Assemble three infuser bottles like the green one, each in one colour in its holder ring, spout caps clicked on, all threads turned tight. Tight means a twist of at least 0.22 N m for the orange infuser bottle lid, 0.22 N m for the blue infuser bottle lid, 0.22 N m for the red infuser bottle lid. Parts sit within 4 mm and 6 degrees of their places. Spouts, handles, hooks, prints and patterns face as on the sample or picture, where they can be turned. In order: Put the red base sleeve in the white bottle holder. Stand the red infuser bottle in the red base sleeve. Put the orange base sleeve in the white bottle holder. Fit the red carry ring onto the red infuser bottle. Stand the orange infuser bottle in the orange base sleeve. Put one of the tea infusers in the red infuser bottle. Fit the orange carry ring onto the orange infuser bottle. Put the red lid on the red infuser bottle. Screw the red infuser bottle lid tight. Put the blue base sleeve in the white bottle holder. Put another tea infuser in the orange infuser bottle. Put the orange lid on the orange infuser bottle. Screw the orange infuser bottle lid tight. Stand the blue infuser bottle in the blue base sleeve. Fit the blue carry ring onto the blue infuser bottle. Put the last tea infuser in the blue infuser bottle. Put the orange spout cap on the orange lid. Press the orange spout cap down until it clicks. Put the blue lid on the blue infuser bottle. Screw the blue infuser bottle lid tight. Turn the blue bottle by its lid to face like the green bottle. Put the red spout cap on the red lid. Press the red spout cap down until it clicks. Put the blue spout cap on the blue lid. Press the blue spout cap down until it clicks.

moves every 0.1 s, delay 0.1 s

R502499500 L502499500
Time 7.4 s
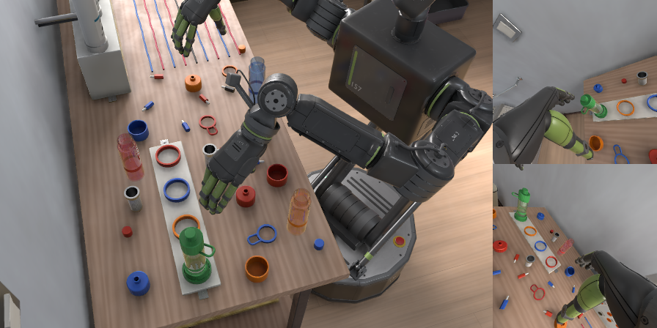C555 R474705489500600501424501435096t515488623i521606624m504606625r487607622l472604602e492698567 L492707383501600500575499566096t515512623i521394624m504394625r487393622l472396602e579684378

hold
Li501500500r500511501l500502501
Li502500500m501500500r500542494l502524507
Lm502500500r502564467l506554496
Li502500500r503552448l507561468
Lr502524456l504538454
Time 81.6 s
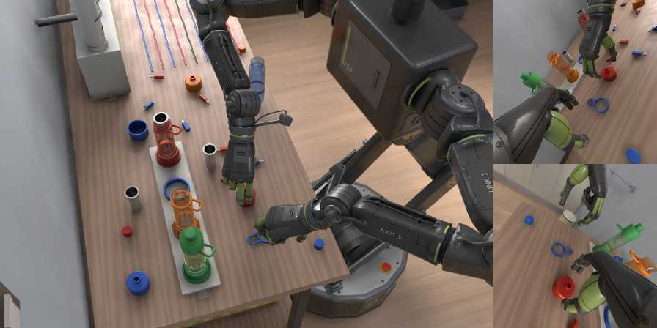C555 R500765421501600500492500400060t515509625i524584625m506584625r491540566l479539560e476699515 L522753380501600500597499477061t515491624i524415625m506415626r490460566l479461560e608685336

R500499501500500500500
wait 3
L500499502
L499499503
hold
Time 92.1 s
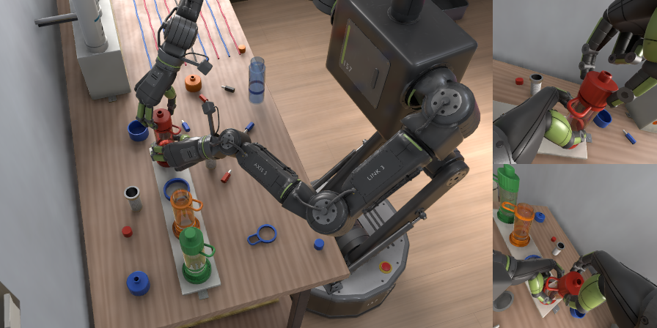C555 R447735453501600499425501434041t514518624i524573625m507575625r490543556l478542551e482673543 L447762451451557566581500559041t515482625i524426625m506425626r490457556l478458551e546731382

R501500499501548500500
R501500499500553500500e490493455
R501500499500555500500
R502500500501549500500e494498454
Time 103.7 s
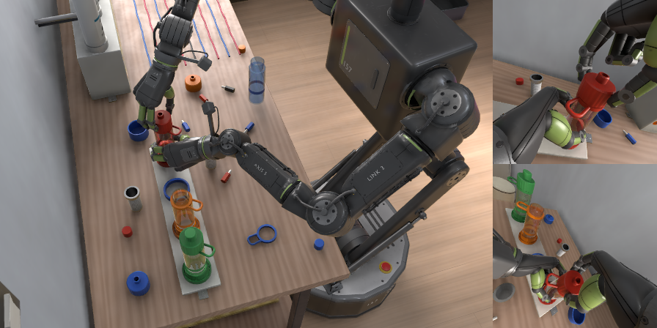C555 R447736453501600500435501424041t514519624i524576625m506575625r490541557l478541552e482672544 L447762451451557566580500559041t514482624i523427625m506426626r490457556l478458551e546731382

R501499499500532500500t505530492i498483497m500486496r500502499
R501499499500532500500t506531491i497483496
R501499499500533500500m500485496e494493477
R502499499500533500500
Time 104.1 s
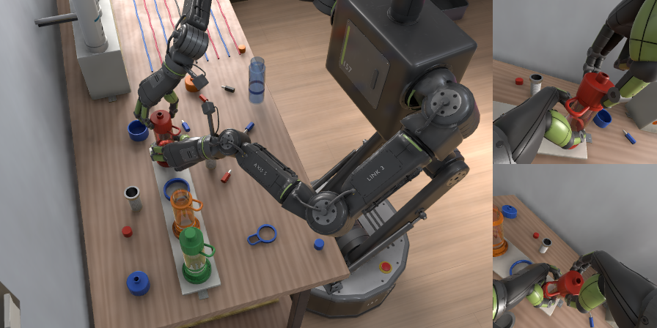C555 R447736453501600500407501463041t511519624i524575625m507575625r490543556l478542551e481671537 L447762451451557566581500559041t514482624i523427625m506425626r490457556l478458551e546731382

R501499499500532500500
R501499500500525500500t512531491
R502499500500495500500 L501499500500500500500
Rt519532491m498484495 L501499499t507477495i499512497m499514495
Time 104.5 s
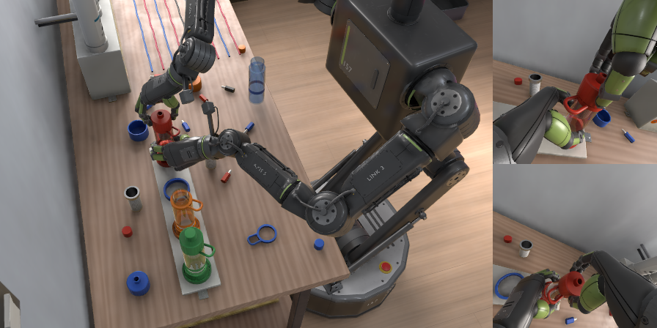C555 R447736452501600500400501498040t505520623i525573625m508576625r490543556l478542551e478669527 L447761451452557567581500558041t511481624i524426625m506425626r490457556l478458551e546731382

hold
R501499499
hold
R501499499500500500500t515530491i497486497m499486496 Lt505483497i499509498m500511497
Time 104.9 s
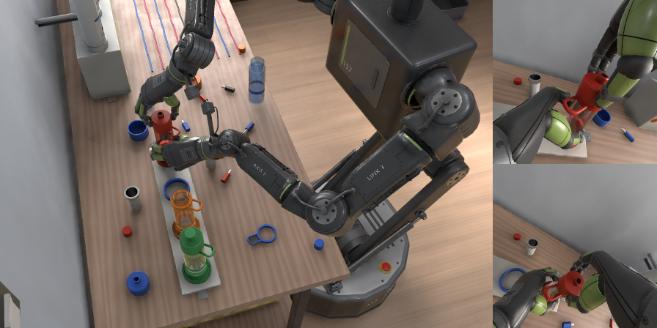C555 R447736453501600500401501486041t510519624i524574625m507575625r490543556l478542551e479670531 L447761451453557567582500558041t512481624i524426625m506424626r490457556l478458551e546731382

R501499500500497500500t515526493i497488498m499488497 Lt502494499i500503499m500504499
R501499501500494500500t515523494i498489498m499490497 L501500500t500501500i500499500m500499500
R501499501500493500500t514521495i498489498m499491498 Lt500503500i500497500m499497500
R501499501500492500500t509519496i498489498m499492498e502499506 L502500499t500505500i499495500m499495500
